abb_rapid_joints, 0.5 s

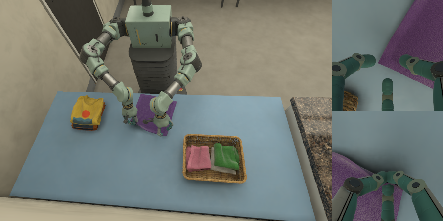R joints 107 11 -128 78 -95 63 -15, 621 -69 842, 24 1 -97, -48 -87 -12, 0, tips 0 -7 147, 5 1 147, -9 6 148. L joints 100 13 -116 57 -98 83 -116, 666 126 858, 13 0 -99, -68 -73 -9, 41, tips 0 29 146, 25 -15 146, -25 -14 146. Torso joints 280. Base. Camera 1082 250 1835, -49 -10 -87, -9 99 -7
T_ROB_R: MoveAbsJ [107.0,10.8,-127.8,78.2,-94.6,63.3,-15.3], vmax, fine, tool0;
T_ROB_R: g_MoveTo 0.0;
T_ROB_R: Set_thumb [0.0,-6.8,146.8];
T_ROB_R: Set_index [4.6,1.4,147.5];
T_ROB_R: Set_middle [-9.1,5.6,148.4];
T_ROB_L: MoveAbsJ [99.9,13.3,-116.3,57.1,-97.6,82.6,-116.3], vmax, fine, tool0;
T_ROB_L: g_MoveTo 41.3;
T_ROB_L: Set_thumb [0.0,28.8,146.4];
T_ROB_L: Set_index [24.8,-14.5,146.1];
T_ROB_L: Set_middle [-24.5,-14.3,146.2];
Set_torso [280.3];
Set_base [0.0,0.0,0.0];

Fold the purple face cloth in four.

T_ROB_R: g_MoveTo 52.2;
T_ROB_R: Set_thumb [0.0,25.6,122.5];
T_ROB_R: Set_index [-34.4,-19.6,106.3];
T_ROB_R: Set_middle [33.1,-18.8,105.8];
T_ROB_L: MoveAbsJ [98.3,10.0,-116.3,49.2,-96.7,86.5,-98.0], vmax, fine, tool0;
T_ROB_L: g_MoveTo 41.5;
T_ROB_L: Set_thumb [0.0,29.4,146.2];
T_ROB_L: Set_index [25.0,-14.8,146.2];
T_ROB_L: Set_middle [-24.8,-14.6,146.3];
Set_base [0.0,0.1,0.0];
